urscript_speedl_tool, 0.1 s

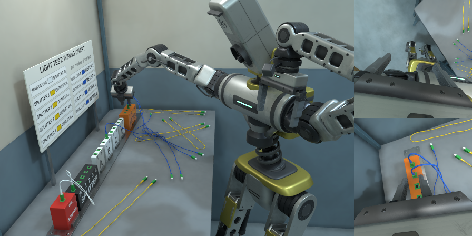R -289 596 1632, 3 83 56, 99 5 -14, 30. L 258 339 809, -10 100 0, -50 -5 86, 110. Base. Camera 726, -1 39 92, 100 3 0

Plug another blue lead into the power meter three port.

speedl(in_tool([0.064, -0.056, -0.038, 0.64, -0.48, 1.07]), a=5) # right
rq_move(185) # right
speedl(in_tool([0.000, 0.000, 0.000, 0.00, 0.00, 0.00]), a=5) # left
rq_move(0) # left
set_base([0.000, 0.000, 0.00])
